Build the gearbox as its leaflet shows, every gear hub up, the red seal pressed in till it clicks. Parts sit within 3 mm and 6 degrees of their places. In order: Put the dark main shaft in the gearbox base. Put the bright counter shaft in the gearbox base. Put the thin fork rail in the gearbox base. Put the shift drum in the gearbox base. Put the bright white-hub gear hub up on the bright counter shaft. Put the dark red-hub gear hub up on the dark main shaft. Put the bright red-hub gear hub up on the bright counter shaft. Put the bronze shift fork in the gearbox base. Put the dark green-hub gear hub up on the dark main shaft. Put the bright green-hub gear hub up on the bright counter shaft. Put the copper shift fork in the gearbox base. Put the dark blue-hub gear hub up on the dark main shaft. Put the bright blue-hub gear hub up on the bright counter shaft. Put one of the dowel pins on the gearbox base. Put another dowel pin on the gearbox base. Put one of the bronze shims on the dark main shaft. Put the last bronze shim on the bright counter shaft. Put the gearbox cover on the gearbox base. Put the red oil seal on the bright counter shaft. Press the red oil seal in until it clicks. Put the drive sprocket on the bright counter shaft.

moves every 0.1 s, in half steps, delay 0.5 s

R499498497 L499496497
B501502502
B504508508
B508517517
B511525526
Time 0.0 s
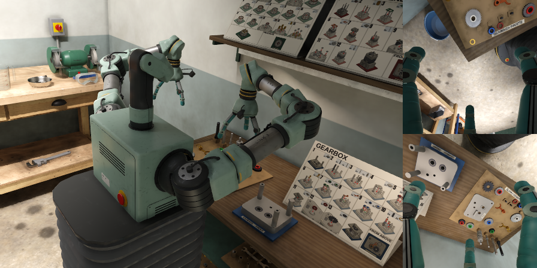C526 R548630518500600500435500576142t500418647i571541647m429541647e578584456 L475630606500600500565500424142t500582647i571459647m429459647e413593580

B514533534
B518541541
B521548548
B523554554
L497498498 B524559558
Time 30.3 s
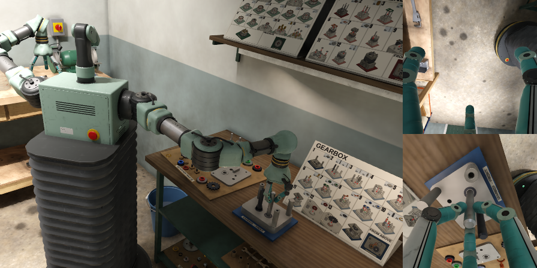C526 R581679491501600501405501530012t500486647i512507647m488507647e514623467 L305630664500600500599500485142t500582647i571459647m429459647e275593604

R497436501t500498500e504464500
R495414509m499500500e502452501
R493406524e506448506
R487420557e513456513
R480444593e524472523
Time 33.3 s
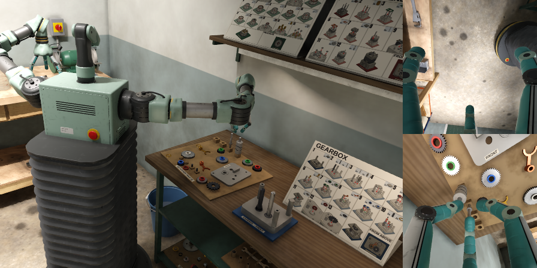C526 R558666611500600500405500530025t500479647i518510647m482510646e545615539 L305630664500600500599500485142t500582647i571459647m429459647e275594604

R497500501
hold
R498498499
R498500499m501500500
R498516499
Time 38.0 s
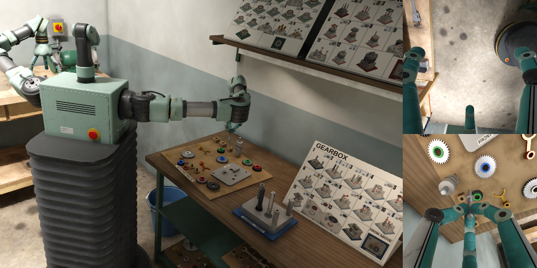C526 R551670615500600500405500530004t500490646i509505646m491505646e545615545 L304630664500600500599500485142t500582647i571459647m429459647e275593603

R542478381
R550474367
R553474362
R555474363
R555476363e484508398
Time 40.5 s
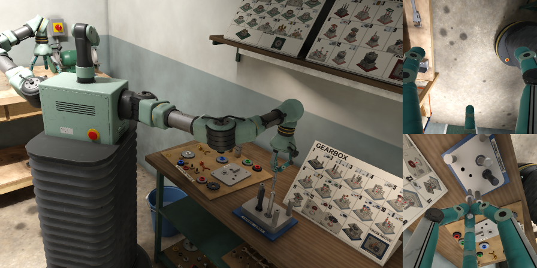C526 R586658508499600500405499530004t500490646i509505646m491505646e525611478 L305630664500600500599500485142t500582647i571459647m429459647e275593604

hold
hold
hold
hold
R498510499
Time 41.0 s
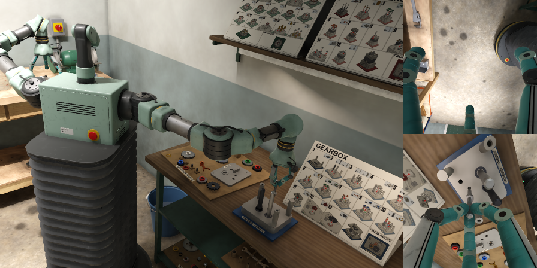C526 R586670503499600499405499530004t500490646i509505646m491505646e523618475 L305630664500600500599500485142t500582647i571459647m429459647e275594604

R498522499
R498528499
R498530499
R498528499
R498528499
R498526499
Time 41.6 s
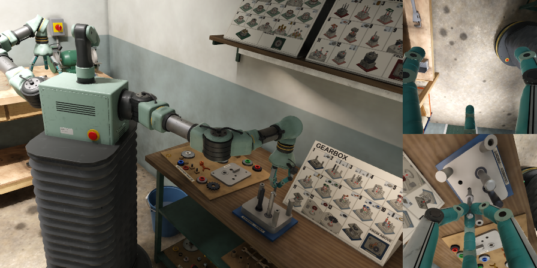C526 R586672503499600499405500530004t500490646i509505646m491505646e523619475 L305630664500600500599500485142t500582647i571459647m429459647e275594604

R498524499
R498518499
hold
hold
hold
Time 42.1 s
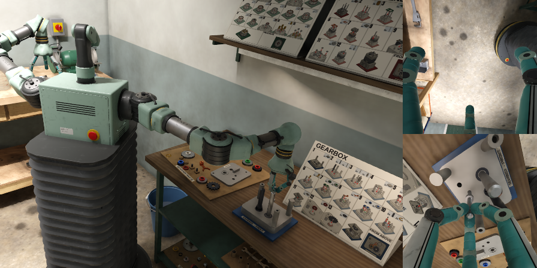C526 R586678503499600499405500530004t500490646i509505646m491505646e523622475 L305630664500600500599500485142t500582647i571459647m429459647e275594604

hold
Rt500510495i489493493m511494494
R499496497500498500500t500503498i496497498m504498498
Rt500499500i501500500m499500500
R499496497500500500500t500498500i502501500m498501500
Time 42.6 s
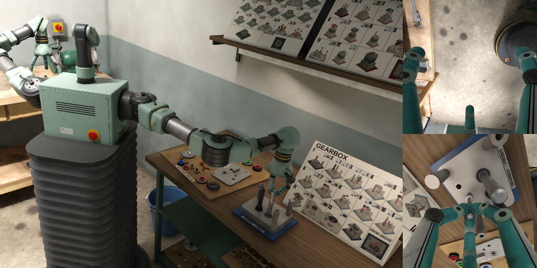C526 R586681503499600499405500530004t500490646i509505646m491505646e522624475 L305630664500600500599500485142t500582647i571459647m429459647e275594604

R498494499t500497500i503501500m497502500
R498486499t500496500i503502500m497502500
R498462499t500492500i507504500m493504500
R496438502i506504500
R494422518m496503500
R488420540
R483434573e518474520
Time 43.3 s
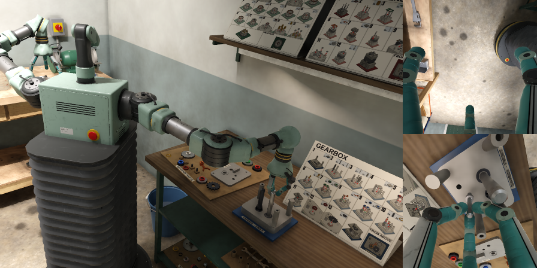C526 R586681503499600499404500529010t500487646i511506647m489506646e522624475 L305630664500600500599500485142t500582647i571459647m429459647e275594604

R477454602
R473472625
R470486638
R469492644
R468496646e545514573
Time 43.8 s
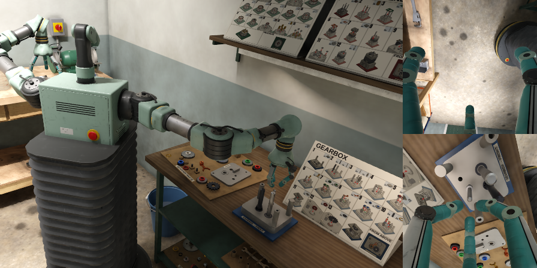C526 R586669507500600499405500530025t500479646i518510647m482510646e523618475 L305630664500600500599500485142t500582647i571459647m429459647e275594604

R468496646
R468496646
R469496647
R467496647
R467496647503500499500
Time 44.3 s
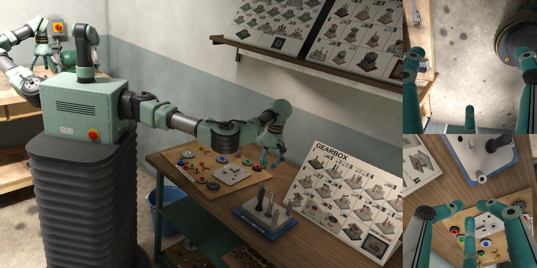C526 R581665528500600499404500530025t500479646i518510647m482510646e529616483 L305630664500600500599500485142t500582647i571459647m429459647e275593604

R467496647
R467496647
R468496646
R468498646
R468498646
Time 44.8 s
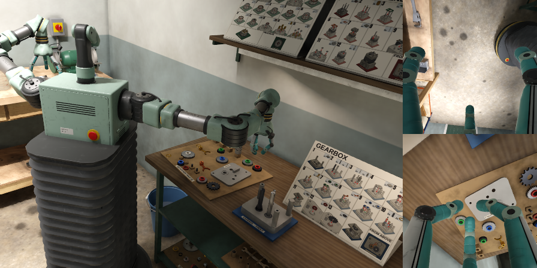C526 R575665559499600499405500530025t500479646i518510647m482510646e538618499 L305630664500600500599500485142t500582647i571459647m429459647e275594604

R470500642
R469502635e502488627 Le502500504
R474510615
R479514592
R484512558
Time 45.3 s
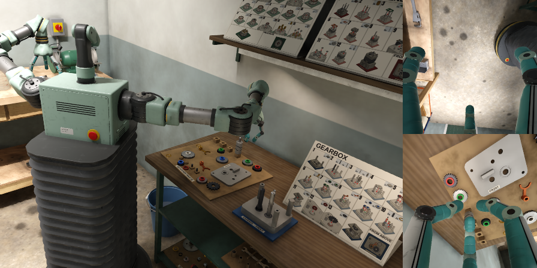C526 R570665584500600500405500530025t500479646i518510647m482510646e544616520 L305630664500600500599500485142t500582647i571459647m429459647e275594604

R492508530
hold
hold
hold
hold
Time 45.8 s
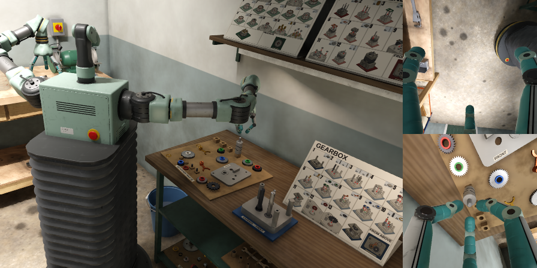C526 R565667611500600500405500530025t500479646i518510647m482510646e545615542 L305630664500600500599500485142t500582647i571459647m429459647e275594604

R498514499e501496505
R499532497
R499548497
R499554497
R499552497
R499546497
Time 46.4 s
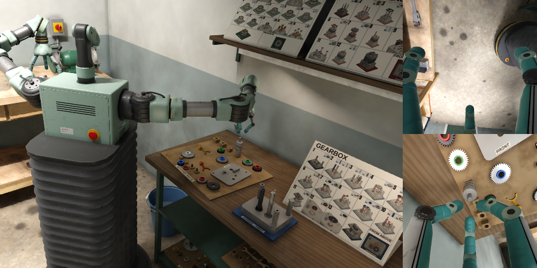C526 R564668613500600500405500530025t500479646i518510647m482510646e545615546 L304630664500600500599500485142t500582647i571459647m429459647e275594603

R499532497
hold
hold
hold
hold
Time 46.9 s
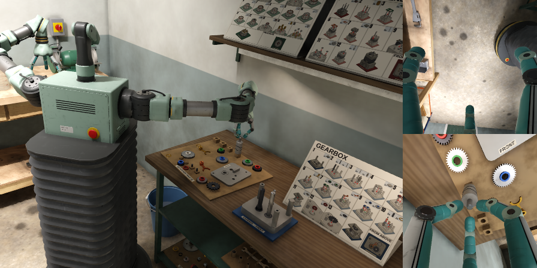C526 R564675613500600500405500530025t500479646i518510647m482510646e545616545 L304630664500600500599500485142t500582647i571459647m429459647e275593603

Rt500504500i496498500m503498500
Rt500505500m504498500
Ri495497500m504498500
Rt500505500i495497500m504498500
Rt500505500i495497500m504498500
Rt500505500i495497500m504498500
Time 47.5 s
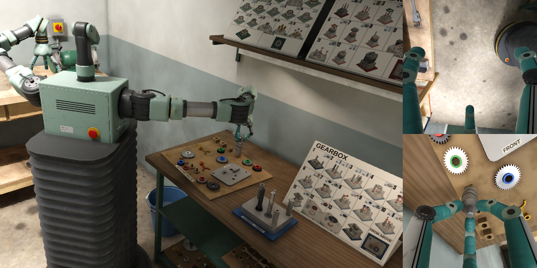C526 R564680613500600500405500530025t500479646i518510647m482510646e545617545 L304630664500600500599500485142t500582647i571459647m429459647e275593603

Rt500505500i495497500m504497500
Rt500502499i496498498m503498499
Rt500508495i488493492m511494493
Rt500514492i482489487m518490488
R498496499t500516491i480488486m520489487
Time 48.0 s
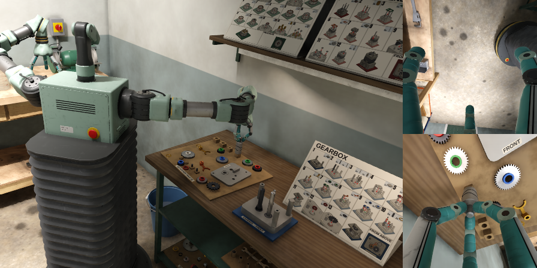C526 R564680613500600500405500530013t500486646i512507647m487508646e545617545 L304630664500600500599500485142t500582647i571459647m429459647e275593603

R498490499i481489486m519489487
R498482499
R498462499
R499442495i481489487
R503428476
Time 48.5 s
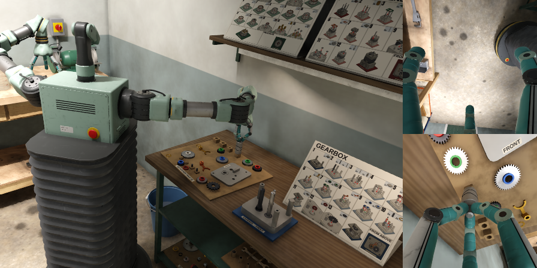C526 R564681613500600500405500530007t500489646i509505647m489506646e545617545 L304630664500600500599500485142t500582647i571459647m429459647e275593603

R506426455
R510444432
R512466424
R510484439
R505492464
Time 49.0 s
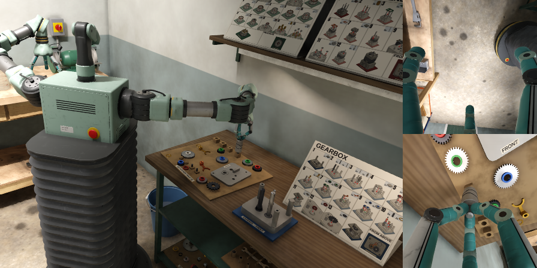C526 R565677613500600500404500530006t500489646i509505646m490506646e545616545 L305630664500600500599500485142t500582647i571459647m429459647e275593603

hold
hold
hold
hold
hold
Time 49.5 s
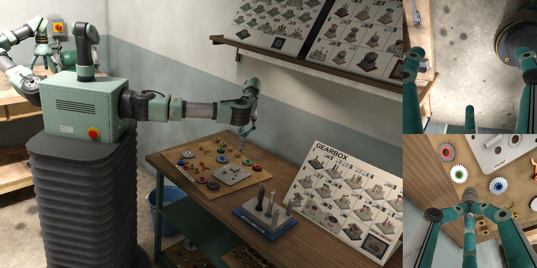C526 R567668603500600500405500530006t500489646i509505646m490506646e545614535 L305630663500600500599500485142t500582647i571459647m429459647e275593603

hold
R498494496
hold
hold
hold
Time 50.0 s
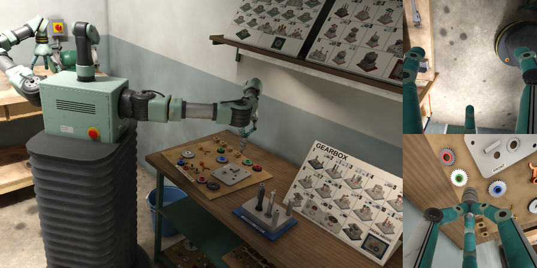C526 R567668601500600500405500530006t500489646i509505646m490506646e545614534 L305630664500600500599500485142t500582647i571459647m429459647e275593603

R508488467500496500500
R515478435500492500500
R526468397500486500500
R530462374501482498500
R535460358501478498500i482488487m519490487
R535458354501478498500e480504396
R536458352500478500500e476504402
R536456352498478499500e472500409
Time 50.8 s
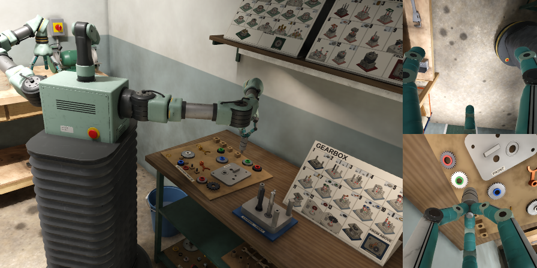C526 R568667598500600500404500528006t500489646i509505646m490506646e545614531 L305630664500600500599500485142t500582647i571459647m429459647e275593603

R537456350498478499500e469488410 Le502500504
R537456350498478499500e464470412
R537458350500478500500e463460418
R537456350500478500500e461456424
R537456350500478500500
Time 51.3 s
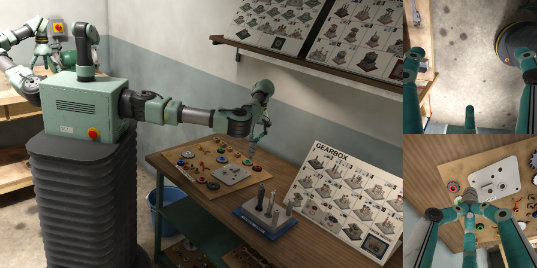C526 R574660573500600501401500516006t500489646i509505646m490506646e542615511 L305630663500600500599500485142t500582647i571459647m429459647e275593603

R537454350499478497500
R537456350499478497500
R537458350499478497500
R537462350500478500500e472464469
R536472356500478500500e477468480
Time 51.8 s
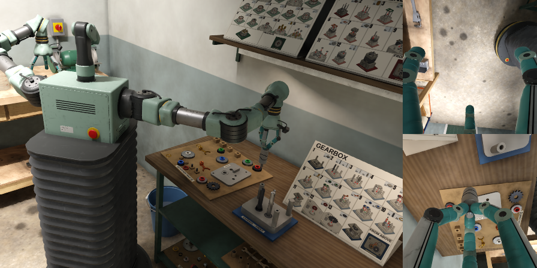C526 R582653545500600501400500501006t500489646i509505646m490506646e535611494 L305630664500600500599500485142t500582647i571459647m429459647e275593604

R528502382500482500500e484494484
R519532412499486497500
R510560448
R505576473
R500582488
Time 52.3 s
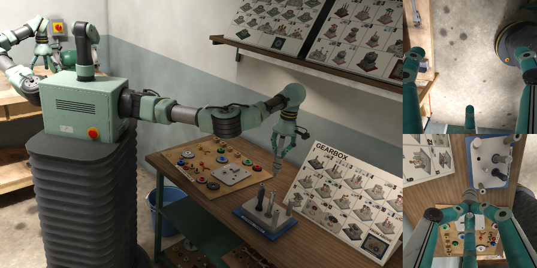C526 R589646516501600501401501487006t500489646i509505646m490506646e528602484 L305630664500600500599500485142t500582647i571459647m429459647e275593604

R499584497
R498580499500500500500
R497574501
R497552501e499538497
Re501524498
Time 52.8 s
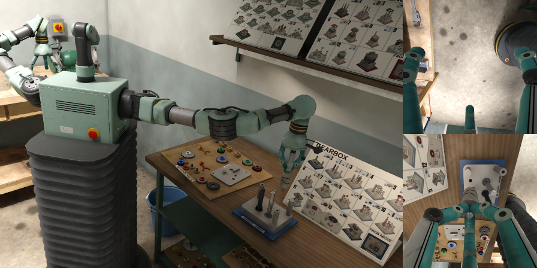C526 R593652500501600501402501478006t500489646i509505646m490506646e526605480 L305630664500600500599500485142t500582647i571459647m429459647e275593604

hold
hold
hold
R497496498
R497498498
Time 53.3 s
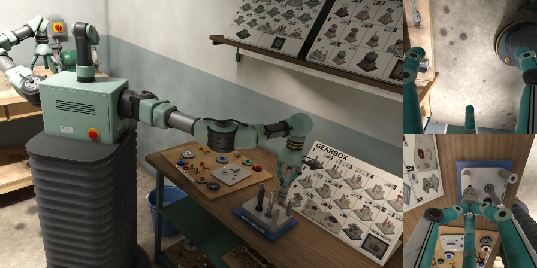C526 R593667500501600501402501478006t500489646i509505646m490506646e526614479 L305630664500600500599500485142t500582647i571459647m429459647e275593604

R497508498
R498520499t500515491i483489488
R498526499
R498528499
R498526499
R498526499
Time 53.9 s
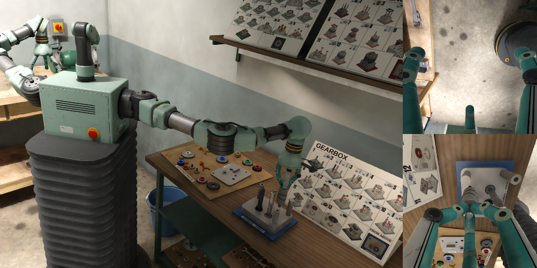C526 R593669500501600501402501478006t500489646i509505646m490506646e526615479 L305630664500600500599500485142t500582647i571459647m429459647e275593604

R497526498
R497524498
R497516498
hold
R498500499
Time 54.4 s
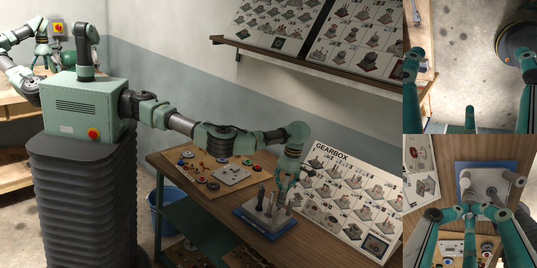C526 R593674500501600501402501478006t500489646i509505646m490506646e526618479 L305630664500600500599500485142t500582647i571459647m429459647e275593604

hold
hold
hold
hold
Rt500508496i491494495m510495495
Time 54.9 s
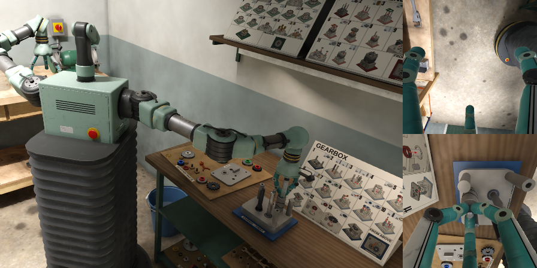C526 R593678500501600501402501478006t500489646i509505646m490506646e526621479 L305630664500600500599500485142t500582647i571459647m429459647e275593604

R499496497500498500500t500501500i499500500m501500500
Rt500499500i501501500m499501500
R498496496498500499500t500497499i502501499m498501499
R497494498t500496499i503501499m497501499
R497488498m497501500
R498470499i504502500e500490500
R498452499t500498501e500480500
R498440499
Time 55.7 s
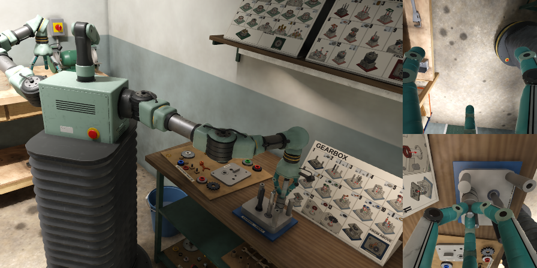C526 R593679500501600501402501478008t500488647i510506647m489507647e526621479 L305630664500600500599500485142t500582647i571459647m429459647e275593604

R498440499m499501500
R498454499t500499500
Ri500501500
hold
hold
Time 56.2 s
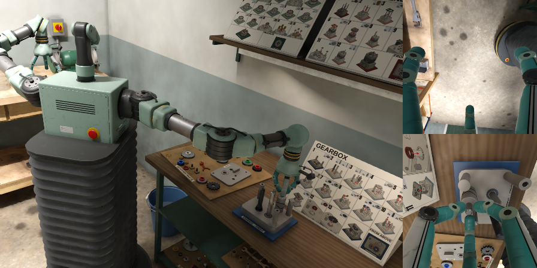C526 R593676500501600500402501478017t500484646i514508646m485508646e526620479 L305630664500600500599500485142t500582647i571459647m429459647e275593604

hold
R491474507t500495500i504502500m496502500
R479456520502498501500t500487500i512506500m489507500
R456456548502494501500t500479500i518510500m482511500
R432474576500490500500t500475500i523513500m477513500e483504478
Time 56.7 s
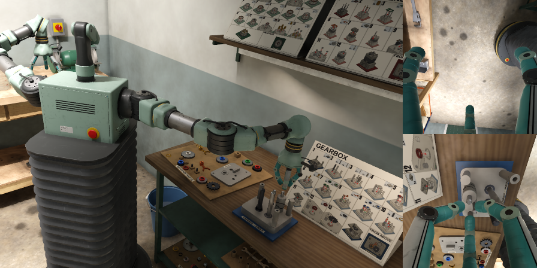C526 R593668500501600500402501478019t500482646i515509646m485509646e526615479 L305630664500600500599500485142t500582647i571459647m429459647e275593604

R417498598500488500500t500481500m482510500
R410512610500488500500i511507500
R407522615502486501500i505503500
R408526617502486501500
R408528617502486501500e516536521
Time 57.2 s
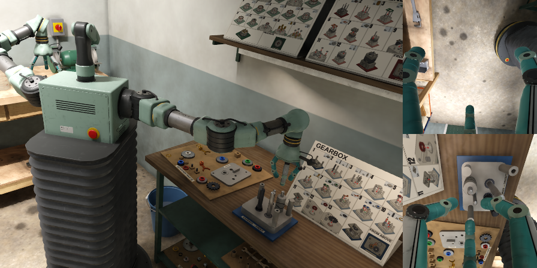C526 R590663504501600500403501477050t500466647i528516646m472516646e525612478 L305630664500600500599500485142t500582647i571459647m429459647e275593604

R410528619502486501500e522534529
R410528619501486503500e530534541
R410528619501486503500e535530551
R410528619501486503500e539530560
R410528619500486500500
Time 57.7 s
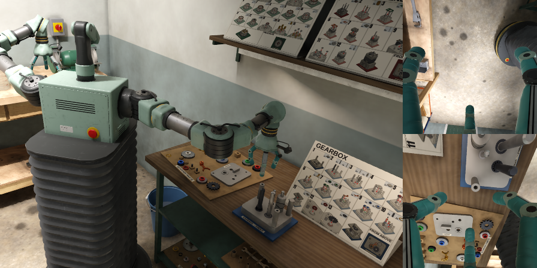C526 R574666525502600500405501468081t500451646i542524646m458524646e523617476 L305630664500600500599500485142t500582647i571459647m429459647e275593604

R408528617500486500500
R408528617502486501500
R405528614502486501500
R404528613502486501500e544502598
R403528610502486501500e543496609
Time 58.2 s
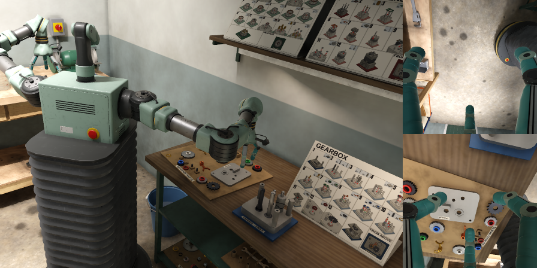C526 R557672548501600500408501460081t500451646i542524646m458524646e528623483 L305630664500600500599500485142t500582647i571459647m429459647e275593604

R399528608502488501500
R396528606502488501500
R394528602502486501500
R391528598502486501500
R389528595501486503500
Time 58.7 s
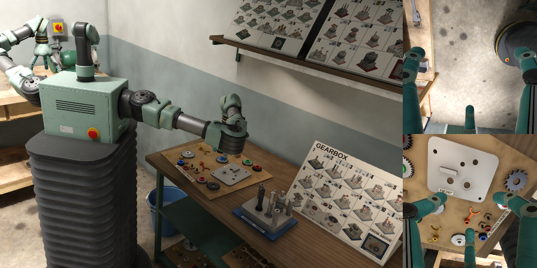C526 R539678571501600500413501452081t500451646i542524646m458524646e537625499 L304630664500600500599500485142t500582647i571459647m429459647e275593604

R388530587501488503500
R391534580501488503500
R404536564502490501500e485468640
R422538549502492501500
R448528530
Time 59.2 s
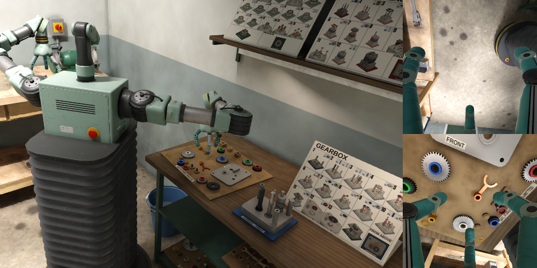C526 R522683589501600500417501445081t500451646i542524646m458524646e544619523 L304630664500600500599500485142t500582647i571459647m429459647e275593604

hold
hold
hold
hold
hold
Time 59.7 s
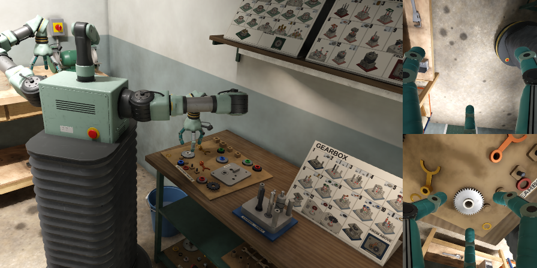C526 R503690605501600500421501439081t500451646i542524646m458524646e544611551 L304630664500600500599500485142t500582647i571459647m429459647e275593604

hold
hold
R501498498
R503498499
hold
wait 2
